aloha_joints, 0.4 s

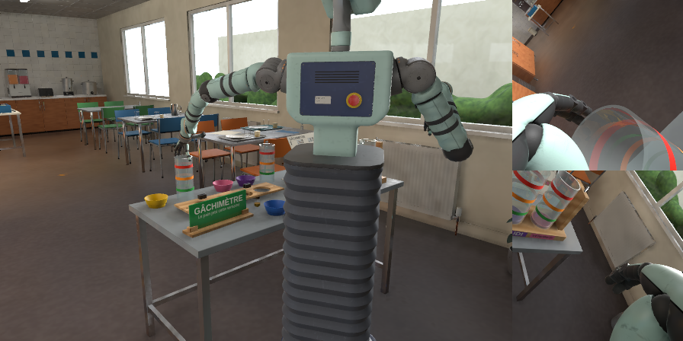R joints 10 31 11 125 73 -120 54, 407 -339 372, 0 1 -100, 100 0 0, 81, tips 13 -23 96, 18 102 96, 3 102 98. L joints 29 79 -81 42 109 -19 39, 318 781 211, 0 0 -100, -54 -84 0, 81, tips 14 23 97, 18 -99 99, 3 -100 100. Torso joints 431. Base. Camera -1325 -125 621, 92 29 -25, 30 -95 -1
[0.509, 1.384, -1.412, 0.735, 1.902, -0.326, 0.680, 1.00, 0.014, 0.023, 0.097, 0.018, -0.099, 0.099, 0.003, -0.100, 0.100, 0.170, 0.549, 0.186, 2.180, 1.273, -2.102, 0.937, 1.00, 0.013, -0.023, 0.096, 0.018, 0.102, 0.096, 0.003, 0.102, 0.098, 0.431, 0.000, 0.000, 0.000]

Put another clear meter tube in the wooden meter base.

[0.510, 1.384, -1.413, 0.735, 1.901, -0.325, 0.681, 0.87, 0.013, 0.004, 0.104, 0.018, -0.077, 0.104, 0.003, -0.079, 0.104, 0.170, 0.549, 0.186, 2.180, 1.273, -2.101, 0.937, 1.00, 0.013, -0.023, 0.096, 0.018, 0.102, 0.096, 0.003, 0.102, 0.098, 0.431, 0.000, 0.000, 0.000]
